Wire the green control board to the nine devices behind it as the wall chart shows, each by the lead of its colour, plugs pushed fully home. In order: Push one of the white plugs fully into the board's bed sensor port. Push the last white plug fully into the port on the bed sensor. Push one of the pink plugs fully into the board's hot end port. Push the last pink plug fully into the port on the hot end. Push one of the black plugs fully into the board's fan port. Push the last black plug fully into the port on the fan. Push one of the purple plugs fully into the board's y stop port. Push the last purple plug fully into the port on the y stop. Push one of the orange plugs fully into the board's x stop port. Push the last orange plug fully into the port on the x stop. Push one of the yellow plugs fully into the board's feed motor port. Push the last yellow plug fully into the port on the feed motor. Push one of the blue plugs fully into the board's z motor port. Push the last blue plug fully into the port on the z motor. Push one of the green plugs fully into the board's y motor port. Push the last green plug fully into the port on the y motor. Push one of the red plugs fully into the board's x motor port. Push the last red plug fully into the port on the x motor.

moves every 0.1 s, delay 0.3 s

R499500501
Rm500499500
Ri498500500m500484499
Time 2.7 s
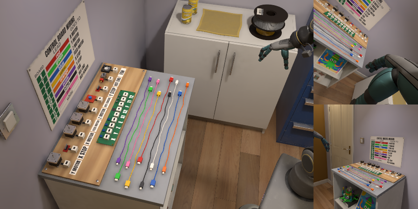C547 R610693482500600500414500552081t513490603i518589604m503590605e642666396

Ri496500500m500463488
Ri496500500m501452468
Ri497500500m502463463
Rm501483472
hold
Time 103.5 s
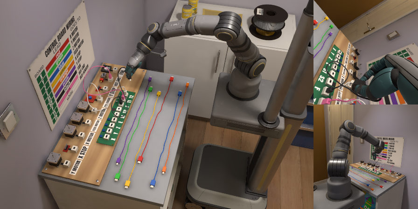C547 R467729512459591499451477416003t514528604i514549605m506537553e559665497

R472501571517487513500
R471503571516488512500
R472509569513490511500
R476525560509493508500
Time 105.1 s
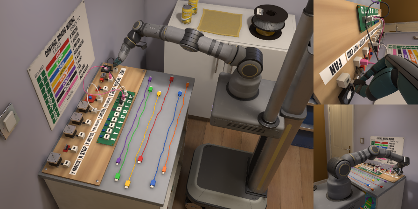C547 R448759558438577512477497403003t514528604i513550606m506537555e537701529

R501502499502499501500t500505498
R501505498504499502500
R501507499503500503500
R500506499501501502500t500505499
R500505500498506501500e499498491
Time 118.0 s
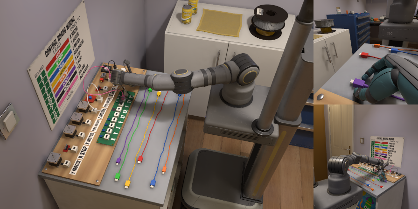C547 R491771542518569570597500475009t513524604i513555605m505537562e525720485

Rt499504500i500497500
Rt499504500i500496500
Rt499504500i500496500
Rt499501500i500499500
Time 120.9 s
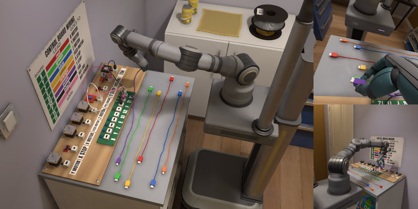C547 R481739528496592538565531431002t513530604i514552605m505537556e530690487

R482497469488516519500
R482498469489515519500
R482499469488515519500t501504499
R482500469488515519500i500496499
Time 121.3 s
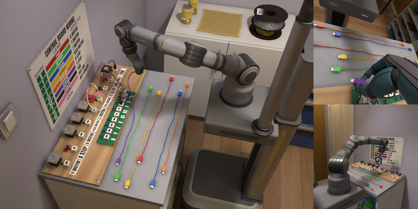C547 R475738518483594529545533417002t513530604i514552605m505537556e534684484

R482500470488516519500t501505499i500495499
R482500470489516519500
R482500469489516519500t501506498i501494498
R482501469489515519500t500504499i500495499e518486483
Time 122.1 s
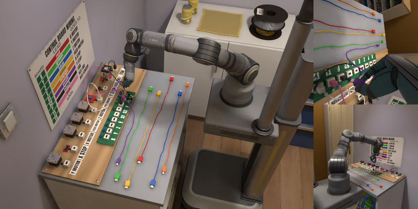C547 R463738499454587518505522403002t514530604i513552605m505537556e545674475

R492533484490514517500t501510497i502491497
R496541490491513515500i502490497m500501498
R498544495494509510500e491515493
R500542499e487519493
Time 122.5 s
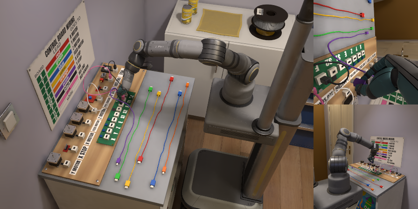C547 R458744491440578516486509401002t514530604i513551605m506538554e548673472

R501530501t500510497
R501517502500501501500t499507498i500493498
Rt499504499i500495499m500500501
Rm500499502
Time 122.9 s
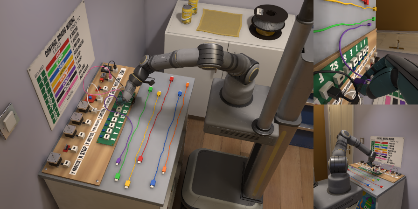C547 R457757489435574517478502402002t514531604i514551605m506538553e545677470

hold
Rt500505499m500499502
R500500501499500500500
R501502502496498502500i501493498
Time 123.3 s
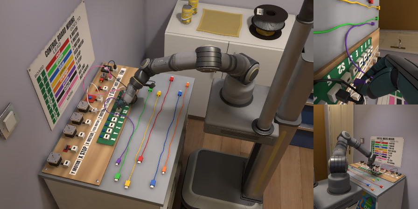C547 R458759490434573517477503403002t513530604i513552606m506537554e545678470

R502505503492498504500t501506498
R502506504492498505500
R501506503493500504500
R500505501495505502500
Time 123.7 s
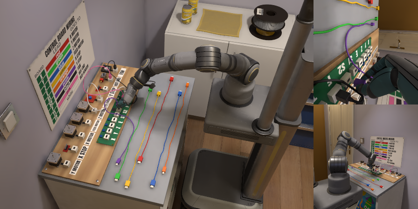C547 R458759490433573514479499402001t512530605i513552606m506537555e544679471

R500504500496509501500
R500503501497502500500t501506498i501492498
R501502503498493501500t501508498i501491497m500501500
R500502504498493501500t502509498i502490497m500501499
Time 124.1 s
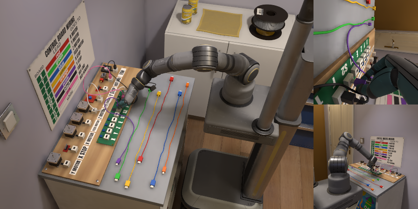C547 R458761490431571512476492403001t512531604i513552606m506537555e542679472

R500503502498498500500t502510497i502488496m500501498
R500502501499502500500t502511496i502487496
Rt502512495i502486495
Rt502512496m500500499
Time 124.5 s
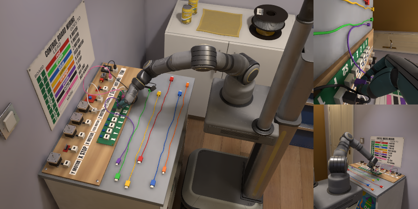C547 R458761490430571507480489403001t512531604i513552606m506538554e541680474

hold
hold
R500503501498506499500t503513495i503485495
R500503501497510500500
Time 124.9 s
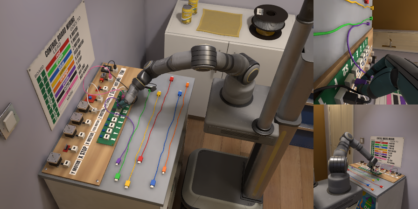C547 R458761490430571508478489403001t511531604i513552606m506538553e541680473

R500504501496511500500t503514495
R500504502497509500500
R500505502497503500500
R500505502498499500500
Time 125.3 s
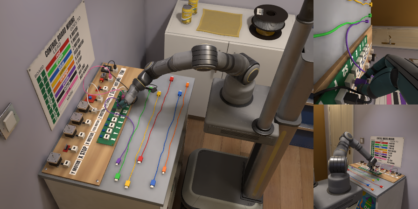C547 R458761490430571511471486405000t511532604i514552606m506538553e542679473

R500505502498497500500
R500504502
hold
hold
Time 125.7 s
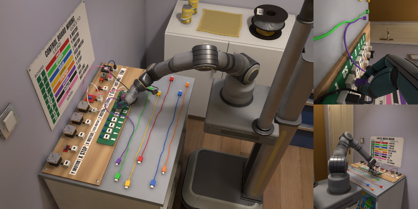C547 R458762490430571510469483406000t511533604i514552606m506538553e542679473

hold
R500504502500502499500t504514495i502482493
R500504502499504499500
R500505502498505500500
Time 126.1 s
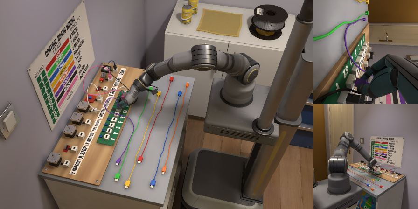C547 R458762490430571509470482406000t511533604i514552606m506538553e541679474

Re500503496
R499505502499501500500
R499505502500497499500
hold
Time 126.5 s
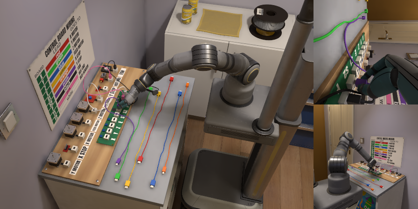C547 R459762490430570511466481408000t510533604i513552606m506538553e542679473

R499505502500497499500
hold
hold
hold
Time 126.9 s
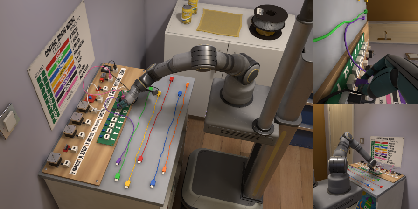C547 R458762490430571509469480407000t510533604i513552606m506538553e541680473

hold
R500506502t505519492i504478491
R500507502500499500500i504477490
R500508503499499500500t505520492
R499509503
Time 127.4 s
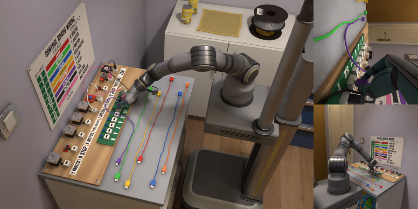C547 R459762490429570508469480407000t509533603i513552606m506538553e541680474

hold
hold
hold
hold
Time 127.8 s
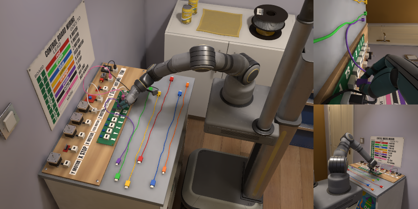C547 R459763490429570506471478407000t507535603i514553606m506538553e540681474

R499508504497502499500t508518492i504473489
R500508505494503500500i504473488
R500508505
R500507504t508519491
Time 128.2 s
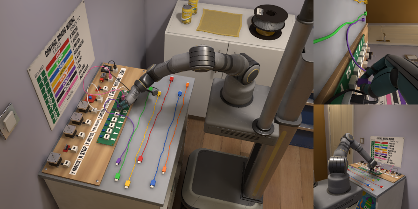C547 R459763490429570506470478407000t507536603i513554606m506538553e539682474

hold
hold
hold
R498504502504498498500t508516493i505475490
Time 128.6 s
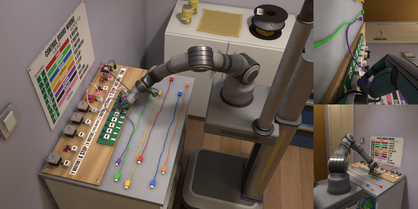C547 R459764491428569504469473409000t507536602i512554606m506538553e538682475

R498503500509495497500t507514494i504477491
R497501499513493497500t507512495i504478492
R497500498514492497500t507512496i503479493
R498501498511494497500t506507497i501483494m500500502
R498501499507496498500t505499500i501493498m500500504
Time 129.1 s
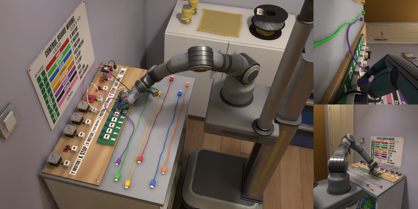C547 R459764491429570506472479406000t508535603i515554606m506538553e539682475

Rt504493501i500499499m500499507
Rt504493501i500501499m500499505
Rt503494501i499501500
R501499501t503494501m500500502
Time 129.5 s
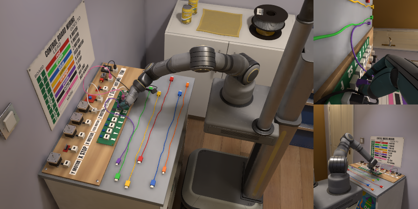C547 R458764490430571508476488404001t510531604i513552606m506537555e540681473

R509488497499501499500e510490495
R517477493498502498500t502492501i500502500m499500502
R518470490493505496500t500491501i500503500m499500502
R514469488488509493500t499493500
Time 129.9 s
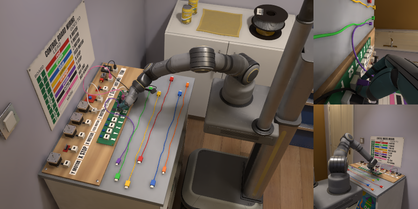C547 R459764490430571509477489403006t514527604i513554606m506537560e541681473

R507471487484512491500t499495500m500500501
R503472486482514489500t499500500
R501474483482514489500t499503500
R500476481482514489500t499504500
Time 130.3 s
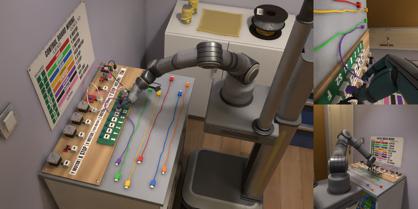C547 R464754486435576507468481407016t514518605i513556606m505537562e548672473

R499480478481514489500
R499484476481514489500
R499488474481514489500e512493500
R499491472482514489500e510495498
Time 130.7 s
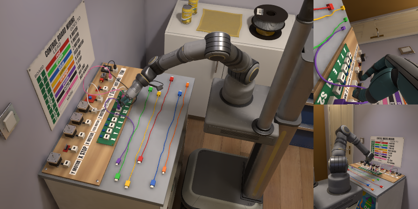C547 R464747480445584500452469418013t513521605i513556606m505537562e554666475

R499494472482514489500
R499496471482514489500
R499498472481514489500
R499499471481514490500
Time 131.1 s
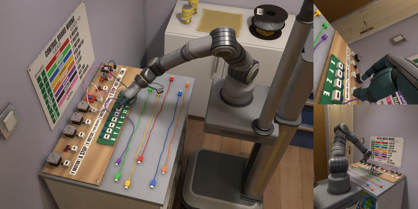C547 R464744471455589490436460434013t513521605i513556606m505537562e558664475

R499499471481514490500
R500500471482514489500
R500500472482514489500
R500500472482514489500
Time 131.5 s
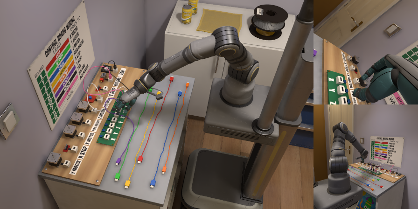C547 R464744463462590480424457451013t513521605i513556606m505537562e559663474

R500500472481514489500
R500500472481514489500e502503493
R500502472482514489500
R499504472482514489500
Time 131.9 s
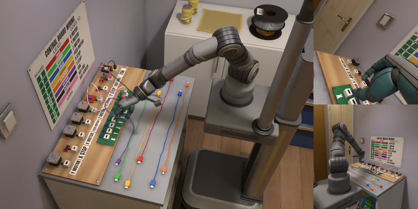C547 R464744453469589467413459472013t513521605i513556606m505537562e560663474

R499508473482514489500
R500512475481514489500
R500517478482514489500
R500521481482515489500
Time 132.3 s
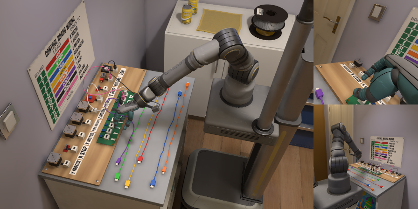C547 R464745442474584452405468496013t513521605i513556606m505537562e560665471

R500525485482515489500
R500527488481514489500
R500529492481514490500
R500530494482514490500
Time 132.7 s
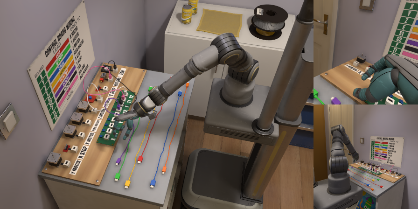C547 R464751435475576441403481516013t513521605i513556606m505537562e558668468

R501530495486511492500e489519487
R501528496491507494500e491519487
R501521498495504497500e494515490
R500512499
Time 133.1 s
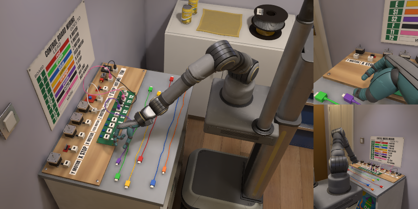C547 R464759432473568431405494531013t513521605i513556606m505537562e554674464

hold
hold
hold
hold
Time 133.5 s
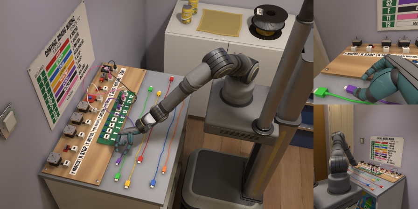C547 R464765431472564428407500536013t513521605i513556606m505537562e552677462

R498504493
R495509486
R495516484
R495520487
R497517492
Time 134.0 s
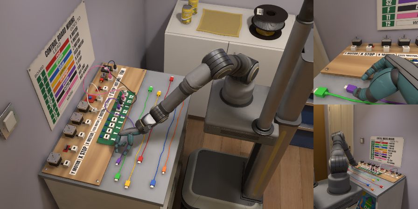C547 R463766429473564429407500536013t513521605i513556606m505537562e552679461

hold
hold
Rt499503500i500496500
Rt498505500i500494500
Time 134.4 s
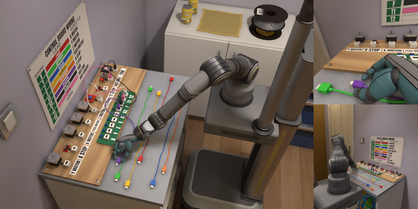C547 R462771426472564428407500536012t513521605i513556606m505537562e550684458

Rt498505500i500494500
Rt498506500i501493500
Rt498507499i501493499
Rt498507499i501493499
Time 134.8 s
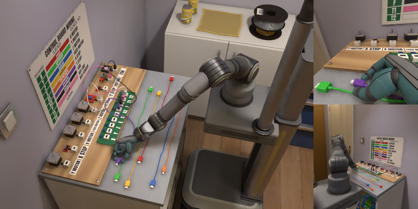C547 R462771426472564428407500536009t515523605i513553606m505537562e550684458

Rt498505499i501496499
Rt498509498i501493498m500500499
Rt499514496i502488496m500500497
Rt499515495i502487495
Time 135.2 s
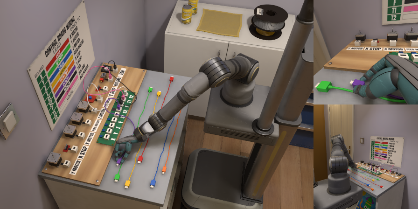C547 R462771426473564428407500536004t515526606i514548606m505537562e550684458

Rm500500497
Rm500500497
hold
Rm500500497
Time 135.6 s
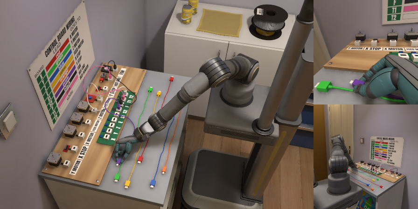C547 R462771425473564428407500536003t516527605i514547606m505537558e550684458

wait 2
R499483504502499501500m500500498
R498466507504497503500
R496451512509493506500e513468517
R496447518513488508500m500501498e513466522
R495447522516485510500
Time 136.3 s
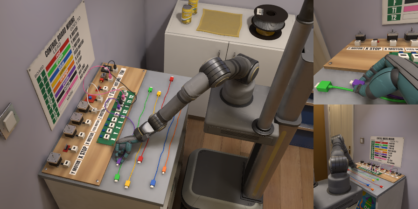C547 R462768426473565429406499535003t515527605i514547606m505537555e551681460

R493448526517484510500
R493449528518484511500
R492449529518484511500
R492451532518484511500
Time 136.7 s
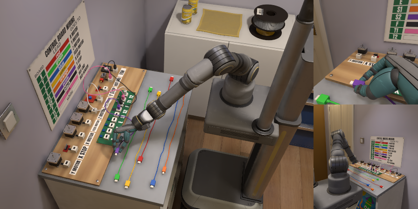C547 R460752432475573436403485520003t514527605i514547606m505538553e555671467

R492455535518483511500
R491462541518483511500e505486527
R489470546518483511500
R488481550518484511500
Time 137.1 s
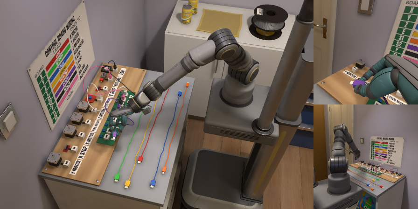C547 R458737441476582447404472499003t514527605i514547606m505538553e557663478

R488489553518484511500
R488495554518483511500
R487498555518483511500
R487499555518483511500
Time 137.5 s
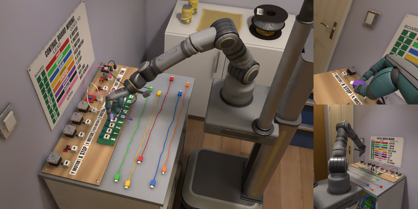C547 R455729456474588460410463476003t514527605i514547606m505538553e557661484

R488499555518484511500
R488499555518484511500
R488500555518484511500
R488500555518484511500
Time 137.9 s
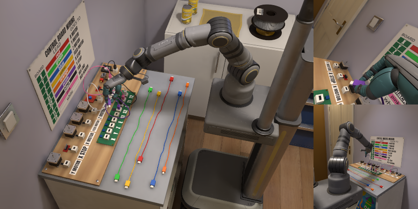C547 R450729474470591472422460453003t514527605i514547606m505538553e552663488

R488500555518484511500
R488500556518484511500
R488500555518484511500
R488501555518483511500
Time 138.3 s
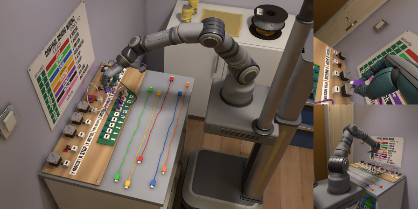C547 R447729491462591485436463432003t514527605i514547606m505538553e546667492

R488503555518483511500
R489509553518484511500
R490518549518484511500
R492531538518484512500
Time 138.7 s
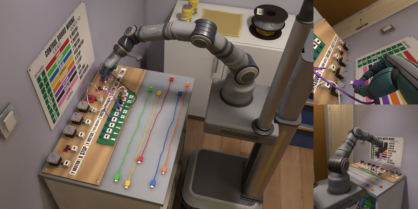C547 R442729508454588495454471416003t514527605i514547606m505538553e540673499

R495543527518484512500e483527511
R498553515517485511500
R500557507515487509500
R501555503
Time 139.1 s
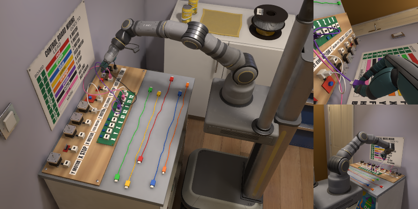C547 R440735521445583502471483406003t514527605i514548606m505538553e534681506

R501547501505496503500
R501532501
hold
hold
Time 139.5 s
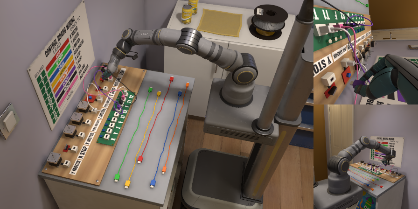C547 R439752524437577506484495401003t514527605i514548606m505538553e530688506

hold
hold
R500500500
hold
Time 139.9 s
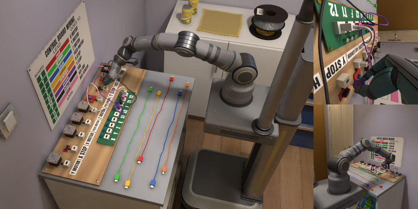C547 R439758524436577506485496401003t514527605i514548606m505538553e529690507

hold
R500502499498502502500
R501504499497504503500
R501504499497504503500
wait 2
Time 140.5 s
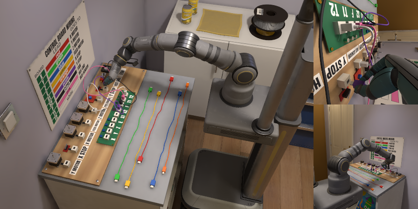C547 R439759523436576506484495401003t514527605i514548606m505538553e529690507

hold
hold
R500500500500499499500t502515495i502486495
R500500500499499498500
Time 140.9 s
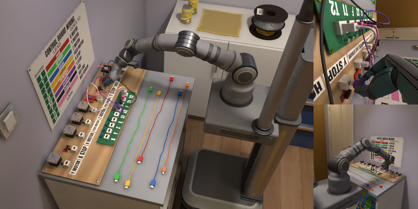C547 R439760523434575507481492402003t514527605i514548606m505538553e530689506

R501502501
R501503501498502499500
R501504500497506500500
R500503500496509500500
R500503501497502501500
